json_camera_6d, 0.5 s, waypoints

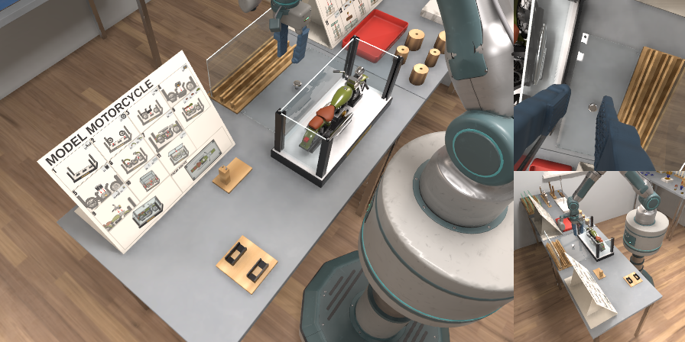R 71 -312 1081, 2 55 83, -78 -51 36, 34. Base. Camera 1706, -2 -55 -83
{"arm": {"position": [0.071, -0.312, 1.081], "rotation": [-0.627, 0.658, -0.417, -0.779, -0.513, 0.361], "gripper": 0.034}, "base": [0.000, 0.000, 0.000]}

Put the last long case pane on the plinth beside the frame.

{"arm": {"position": [-0.117, -0.377, 1.143], "rotation": [-0.626, 0.658, -0.418, -0.779, -0.515, 0.357], "gripper": 0.034}, "base": [0.000, 0.000, 0.000]}
